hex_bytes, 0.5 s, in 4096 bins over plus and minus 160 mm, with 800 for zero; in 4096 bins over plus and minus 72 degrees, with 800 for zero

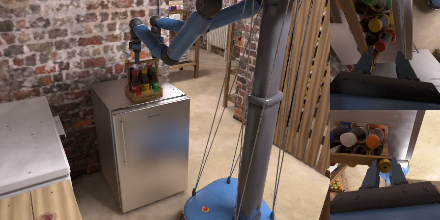R -64 511 1852, -1 100 0, 74 0 67, 29. L -178 498 1721, -4 99 16, 9 16 -98, 52. Base. Camera 1626, -1 44 90, 100 1 0

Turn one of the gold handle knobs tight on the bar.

800800800800800800FFF67361B73C7A384241A8EB800800800
